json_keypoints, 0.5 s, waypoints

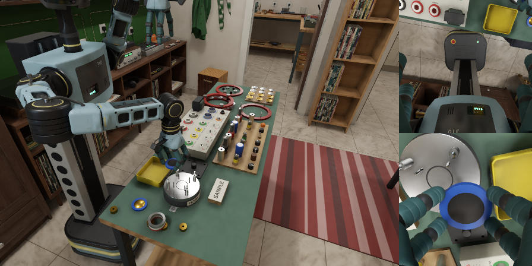R 505 -216 137, 1 0 -100, -93 38 -1, 39, tips 19 -27 131, 19 28 131, -19 28 131, -19 -27 131. L 411 0 510, 0 0 -100, 0 -100 0, 112, tips 19 66 131, 19 -66 131, -19 -66 131, -19 66 131. Base. Camera 702 -811 680, -14 82 -56, 98 19 3
{"right": {"points": [503.8, -215.0, 256.8, 532.2, -226.6, 137.1, 477.5, -204.5, 136.5], "thumb": [18.8, -27.1, 130.7], "index": [18.6, 28.1, 130.7], "middle": [-18.6, 28.2, 130.7], "ring": [-18.6, -27.4, 130.6]}, "left": {"points": [411.6, -0.5, 630.1, 411.5, -66.1, 510.0, 411.5, 65.6, 510.3], "thumb": [18.6, 66.1, 131.0], "index": [18.6, -66.1, 131.0], "middle": [-18.6, -66.1, 131.0], "ring": [-18.6, 66.1, 131.0]}, "base": [0.0, 0.0, 0.000]}

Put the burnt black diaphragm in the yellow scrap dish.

{"right": {"points": [426.2, -171.2, 239.6, 443.6, -156.2, 119.8, 410.7, -185.7, 119.4], "thumb": [18.7, -22.5, 129.9], "index": [18.6, 21.2, 129.2], "middle": [-18.6, 20.5, 129.2], "ring": [-18.6, -20.2, 129.2]}, "left": {"points": [411.6, -0.6, 630.0, 411.6, -66.1, 509.9, 411.7, 65.6, 510.2]}}
